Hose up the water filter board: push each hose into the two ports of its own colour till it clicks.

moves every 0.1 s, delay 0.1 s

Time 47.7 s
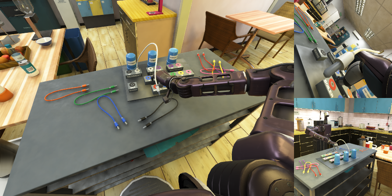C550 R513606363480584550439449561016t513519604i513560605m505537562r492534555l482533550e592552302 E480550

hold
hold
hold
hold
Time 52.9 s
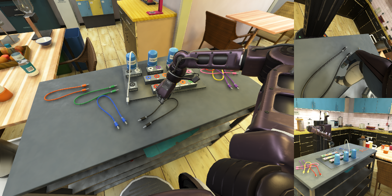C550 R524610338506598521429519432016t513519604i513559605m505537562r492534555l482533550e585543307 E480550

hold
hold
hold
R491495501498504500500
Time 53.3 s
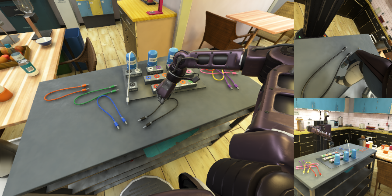C550 R524610337506598521429519432016t513519604i513559605m505537562r492534555l482533550e585543307 E480550

R480489504497509500500
R465487509496513500500
R454487512494516500500
R449491513494516501500
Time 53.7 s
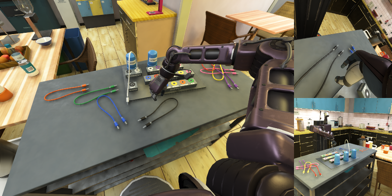C550 R511606341509599513418515444016t513519604i513559605m505537562r492534555l482533550e576541313 E480550

R447495513495515501500
R447499514496515502500
R449500513496516502500
R456502511495517502500
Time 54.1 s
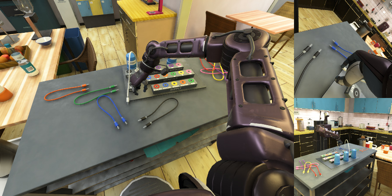C550 R492605346509599505409510461016t513519604i513559605m505537562r492534555l482533550e563540319 E480550

R464503509495517503500
R476505506495517504500
R486507504495518504500
R492513501496516503500
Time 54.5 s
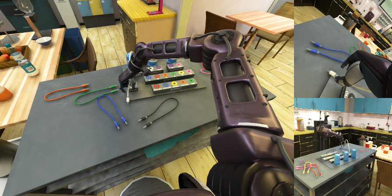C550 R478607350504600494401503488016t513519604i513559605m505537562r492534555l482533550e551542323 E480550

R494517500497513503500
R496517499
R499513499
R500507499
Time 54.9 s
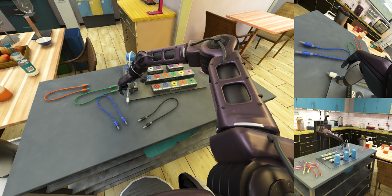C550 R477613350501600490400501499016t513519604i513559605m505537562r492534555l482533550e551545323 E480550

hold
R499500499500501500500
R499499498
R499499498500500500500
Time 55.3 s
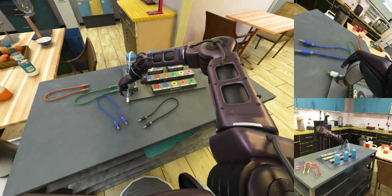C550 R477614350500600490400500500016t513519604i513559605m505537562r492534555l482533550e551546323 E480550

R500500499t500501500i500499500
R500503499t500507499i500493499
R500507499500499500500t500501500i500499500
R500511499t500508498i501492498m500500499l500500499
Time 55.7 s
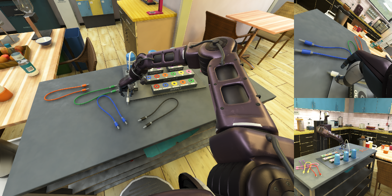C550 R477615350500600490400500500012t513522604i513556605m505537562r492534555l482533550e551547323 E480550

R500513499t500498500i500502500m501500500l500500501
R500512498l500500501
R500509498t500496501m500500501
R500505498
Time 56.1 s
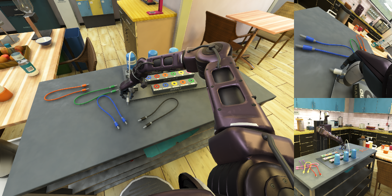C550 R477621350500599490400500499012t513522604i513557605m506537562r492534555l482533551e550550324 E480550

hold
Rl500500499
hold
Rt500505500i500496500
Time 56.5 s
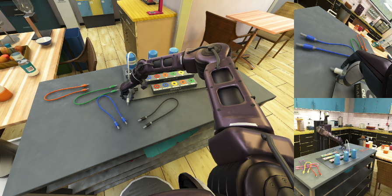C550 R477621350500600490400500499013t513521604i513557605m505537562r492534555l482533550e550551324 E480550

R499500499
R499501499t500505500i500496500
Rt500504500i500496500
R500501498t500504500i500496500
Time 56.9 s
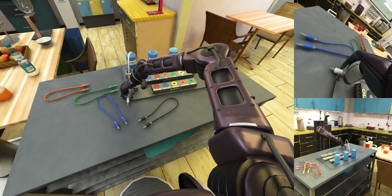C550 R477622350500600490400500499007t513526604i513553605m505537562r492534555l482533550e550551324 E480550

Rt500504500i500496500
Rt500502499i500497499
R499496499t501509497i502491497m500500498r500500499l501500499
R499491500t502516494i503484494m500500497r500500497l501500498
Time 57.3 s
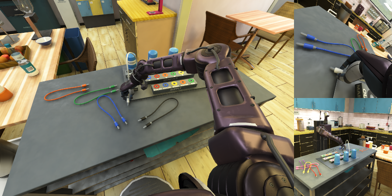C550 R477622350500600490400500499004t513527605i513551605m505537562r492534555l482533550e550551324 E480550

R499486500t502519493i503482493
R500484499m500500497l501500498
R500488499m500500497r500500498l500500498
Rt502519493r500500498
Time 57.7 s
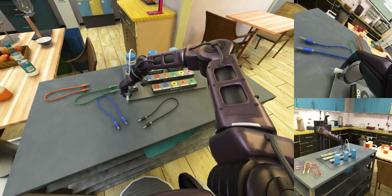C550 R477617350500600490400500499002t513528604i513550605m505537559r492534552l483533547e551548323 E480550

Ri503482493m500500497r500500498l500500498
hold
Rt502522491i504479491m500500498r500500498l500501498
Rt503527488i505475487m500500498r500500498
